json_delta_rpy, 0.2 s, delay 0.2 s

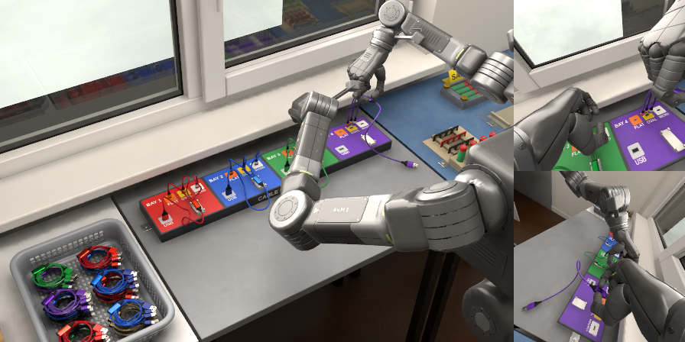R 590 -80 155, -21 -1 -98, -4 100 0, 3, tips 19 34 107, 19 58 108, 7 45 63, -10 43 56, -22 42 51. L 639 43 106, 12 -41 -90, -99 1 -14, 6, tips 17 -32 106, 18 -63 108, 6 -44 74, -10 -40 66, -21 -39 60. Base. Camera -456 890 1160, 64 -39 -67, -52 -86 0

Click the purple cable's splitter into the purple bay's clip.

{"right": {"position": {"x": -0.2, "y": -0.3, "z": -2.8}, "grip": 0.00}, "left": {"grip": 0.07}}
